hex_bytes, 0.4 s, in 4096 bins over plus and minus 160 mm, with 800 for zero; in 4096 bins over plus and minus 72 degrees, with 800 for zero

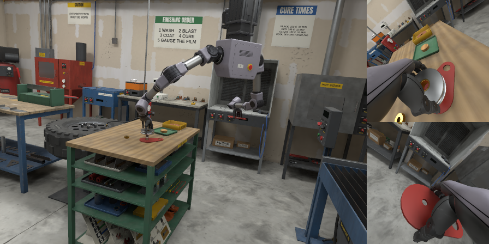R 567 431 2360, 3 100 5, 42 -6 91, 96, tips 15 -5 124, 27 116 118, 5 104 126, -16 103 123, -40 103 102. L -223 462 1692, 4 100 -5, -17 -5 -98, 93, tips 15 -5 124, 27 -114 119, 5 -113 122, -16 -109 120, -40 -103 102. Base. Camera 536, 2 21 98, 100 -9 0

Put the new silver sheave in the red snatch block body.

8008008008008008001E28008008008008008008008008008008008008008008007ED7F39627FF7FA7FF2F4800800800800800800800800800800800800800800800800800800
